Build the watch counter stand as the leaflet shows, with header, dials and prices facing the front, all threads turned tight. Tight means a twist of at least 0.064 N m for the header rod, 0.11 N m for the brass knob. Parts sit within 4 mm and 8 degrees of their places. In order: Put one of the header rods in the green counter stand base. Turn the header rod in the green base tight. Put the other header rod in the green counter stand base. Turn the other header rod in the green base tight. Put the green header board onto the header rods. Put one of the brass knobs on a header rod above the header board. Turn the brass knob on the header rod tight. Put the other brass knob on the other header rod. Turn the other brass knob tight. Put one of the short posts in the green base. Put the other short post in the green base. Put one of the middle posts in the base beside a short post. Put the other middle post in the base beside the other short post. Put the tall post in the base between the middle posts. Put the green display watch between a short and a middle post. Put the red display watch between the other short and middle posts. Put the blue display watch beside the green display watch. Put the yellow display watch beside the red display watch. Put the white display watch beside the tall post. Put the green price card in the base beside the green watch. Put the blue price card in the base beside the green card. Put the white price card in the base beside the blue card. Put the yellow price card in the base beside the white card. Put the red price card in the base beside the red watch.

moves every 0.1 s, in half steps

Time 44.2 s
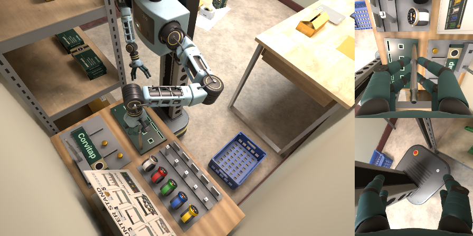C558 R461822536531579447412545516112t519434631i519566631m481566631r481434631e433710598 L477708364500600500426500433012t518514631i519486631m481492628r481506628e547669390

L490500483500358502500
L493498480500350500500t500501500
L497498479500348500500m500497501r500504501
L503498478500346500500t500501500i500499500m500495502r500506502e493500496
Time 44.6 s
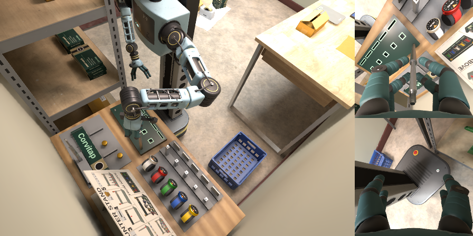C558 R461822536531579447412545516112t519434631i519566631m481566631r481434631e433710598 L475708360500600500497500400017t518517630i519483631m481489628r481510628e544671389

L507500479500346500500m500494502r500507502
L513500483500346500500t500502501m500495502r500506502
L516498485500346500500i500499500m500496501
L519498488500346500500
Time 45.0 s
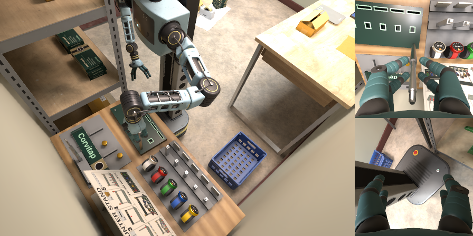C558 R461822536531579447412545516112t519434631i519566631m481566631r481434631e433710598 L476708357500600500565500424020t518518631i519482631m481484630r481517630e544671389

L523498491500346500500
L526500496500346500500
L526498503500348500500r500501500
L525498508500348500500
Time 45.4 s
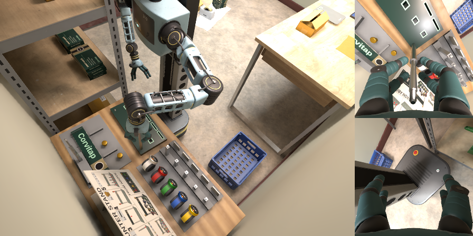C558 R461822536531579447412545516112t519434631i519566631m481566631r481434631e433710598 L480708356500600500600500509021t518519631i519482631m481482631r481518631e547669390

L522498512500346500500
L521498516500346500500
L515498520500346500500
L513498522500346500500
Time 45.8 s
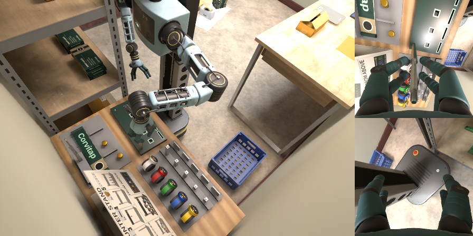C558 R461822536531579447412545516112t519434631i519566631m481566631r481434631e433710598 L483708357500600500567500574021t518519631i519482631m481482631r481518631e551665392

L508498525500346500500
L504498526500346500500
L497500526500346500500
L492498525500346500500
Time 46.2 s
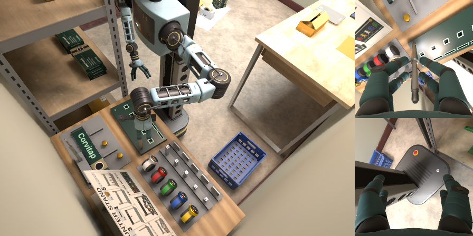C558 R461822536531579447412545516112t519434631i519566631m481566631r481434631e433710598 L485708361500600500479500598021t518519631i519482631m481482631r481518631e553663393

L488498522500346500500
L485498519500350500500t500494499i500504500m500504500r500496500
L484500515500366500500
L485500511500392500500t500495500m500504500r500496500
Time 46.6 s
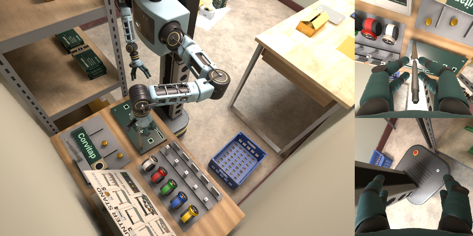C558 R461822536531579447412545516112t519434631i519566631m481566631r481434631e433710598 L482708364500600500414500551015t518515631i519484631m481484631r481516631e552663393

L495500505500452500500t501500500m500502500r500498500
L504500501500516500500t500497499i500504499m500504499r500496499
L512500495500578500500t500494497i500509496m500509496r500491496
L517498492500616500500t500490496i500514494m500514494r500486494
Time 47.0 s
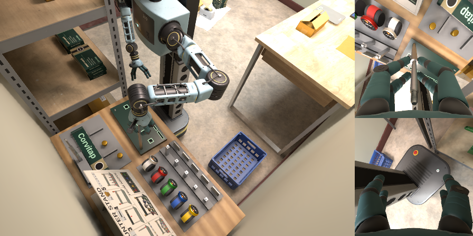C558 R461822536531579447412545516112t519434631i519566631m481566631r481434631e433710598 L482708365500600500410500544011t518514631i519487630m481489630r481511630e552664393

L518498486500636500500m500511495
L517498484500644500500t500490496i500514495r500492497
L511498480500648502500i500513495m500507497
L507498479500650502500
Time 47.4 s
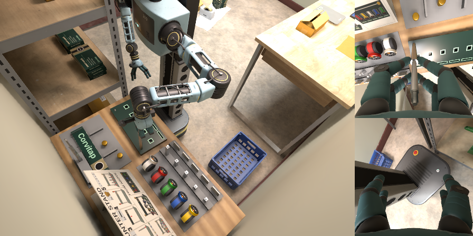C558 R461822536531579447412545516112t519434631i519566631m481566631r481434631e433710598 L484708363500600500456500590009t519513630i519488630m481494627r481506628e553662393

L502498478500650500500
L497498479498648500500
L493498480500648500500
L490498481500648500500
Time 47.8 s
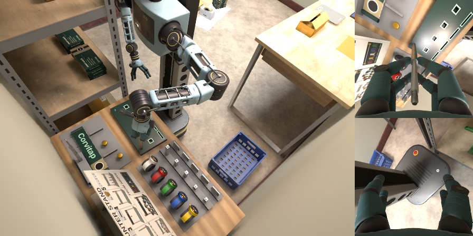C558 R461822536531579447412545516112t519434631i519566631m481566631r481434631e433710598 L484708358500600500545500589009t519513630i519488630m481494628r481506628e552664392

L485498484500648500500
L483498487500650500500e477520486
L479498493500650500500e479516486
L478498497500650500500e478514490
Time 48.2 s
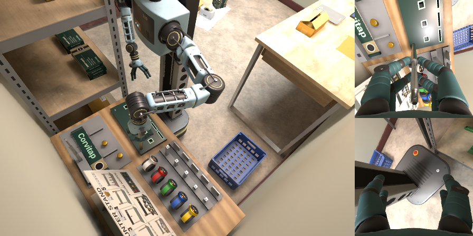C558 R461822536531579447412545516112t519434631i519566631m481566631r481434631e433710598 L481708356500600500596500527009t519513630i519488630m481494628r481506628e548668390

L479498503498648500500
L478498507500648500500
L481498512500648500500
L482498514500646500500
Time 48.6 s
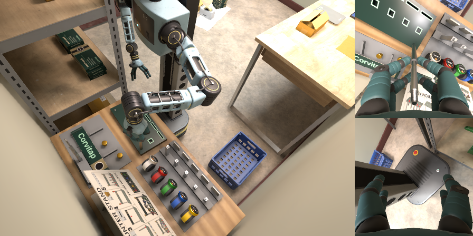C558 R461822536531579447412545516112t519434631i519566631m481566631r481434631e433710598 L477708357500600500586500449009t519513630i519487630m481494628r481506628e545670389

L488498515500630500500
L492498515500610500500i500515494
L495500511500572500500
hold
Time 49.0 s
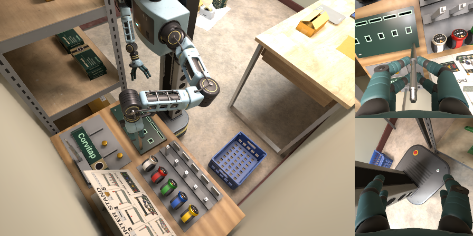C558 R461822536531579447412545516112t519434631i519566631m481566631r481434631e433710598 L475708359500600500538500408009t519512630i519487631m481494628r481506628e543671389

hold
hold
L503500503500502500500
hold
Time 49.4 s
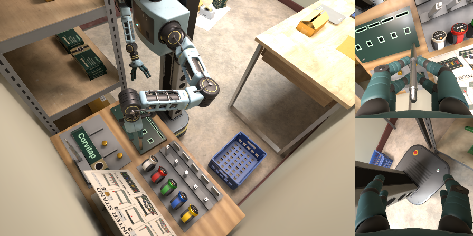C558 R461822536531579447412545516112t519434631i519566631m481566631r481434631e433710598 L475708359500600500532500405009t519512630i519487631m481494628r481506628e543671388

hold
hold
L503500505500512500500t500486494i500524487m500515492r500485491
L502500507500526500500t500479489i500533478m500524484r500475483
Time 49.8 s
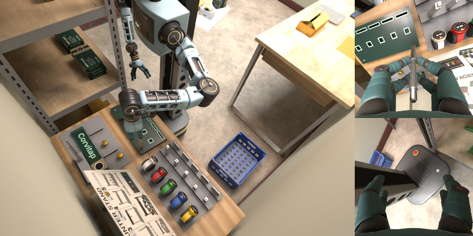C558 R461822536531579447412545516112t519434631i519566631m481566631r481434631e433710598 L475708359500600500529500404008t519512630i519487630m481495627r481505628e543671388

L504498509500544500500i500534477m500525483
L503498511500554500500t499478489m500525483r500475483
L503498511500556500500
L504498509500550500500
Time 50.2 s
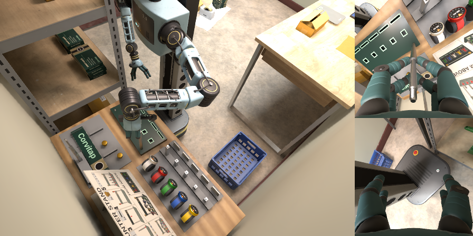C558 R461822536531579447412545516112t519434631i519566631m481566631r481434631e433710598 L475708360500600500506500400007t519511630i519488630m481495627r481505627e544671389

L504498507500534500500
hold
hold
Lt499480490i501533479m500524484r500476484
